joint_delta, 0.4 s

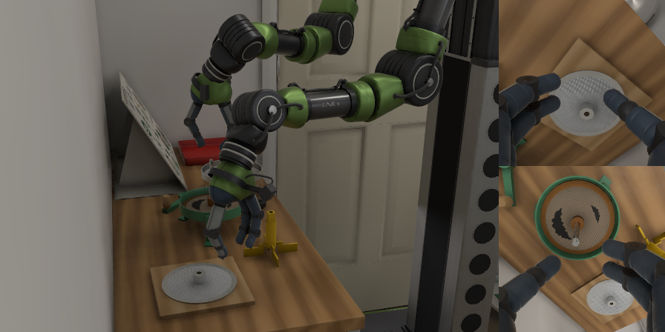R joints -40 31 69 -37 -85 -112, 580 111 211, 0 0 -100, -87 50 0, 38, tips 0 -28 145, 12 27 147, -12 27 147. L joints 18 15 78 -15 -55 -156, 589 409 113, -1 0 -100, 80 61 -1, 39, tips 0 29 146, 12 -28 147, -12 -27 147. Torso joints 774. Base. Camera 737 1267 569, -19 -92 -34, -98 20 -1

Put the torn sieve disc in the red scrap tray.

R504507472487494539501t500500500i500500500m500500500 L436569350525598461501t500500500i500500500m500500500 B500500500
